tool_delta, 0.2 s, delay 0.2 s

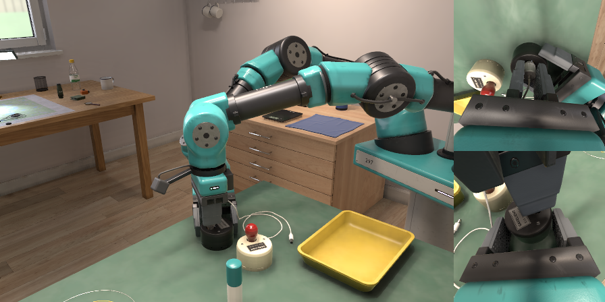R -36 447 702, 9 36 -93, -100 0 -9, 69. L -47 405 677, 0 100 1, -29 -1 96, 19. Camera 474, -1 36 93, 100 3 0

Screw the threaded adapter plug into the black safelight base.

R500500500500500500487 L500500500500501500515
